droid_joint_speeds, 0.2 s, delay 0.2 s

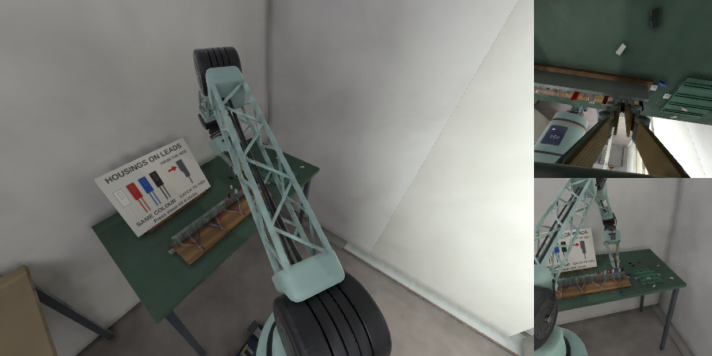R joints 27 63 71 -16 83 -19, 680 -426 105, -64 2 -77, -1 -100 -2, 10. Torso joints 181. Camera 35 145 820, 49 -58 -65, -76 -64 0

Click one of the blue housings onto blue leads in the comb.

[0.00, 0.06, -0.01, 0.00, -0.04, 0.01, 1.00, 0.000]
